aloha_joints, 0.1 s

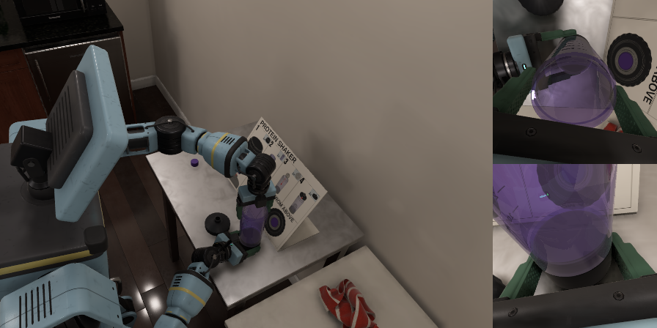R joints 29 6 -49 85 -25 -40 -131, 541 15 16, 88 28 -39, 31 -95 1, 79. L joints 93 4 -85 57 -95 92 -40, 546 23 181, 0 0 -100, 100 -4 0, 92. Torso joints 519. Base. Camera 160 -641 1191, 32 62 -72, 92 -37 8
[1.627, 0.077, -1.486, 0.995, -1.662, 1.605, -0.698, 0.84, 0.499, 0.106, -0.854, 1.484, -0.437, -0.707, -2.280, 0.71, 0.519, 0.000, 0.000, 0.000]

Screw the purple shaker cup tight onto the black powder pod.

[1.633, 0.071, -1.500, 0.977, -1.653, 1.598, -1.187, 0.75, 0.499, 0.106, -0.855, 1.483, -0.439, -0.706, -2.282, 0.63, 0.519, 0.000, 0.000, 0.000]
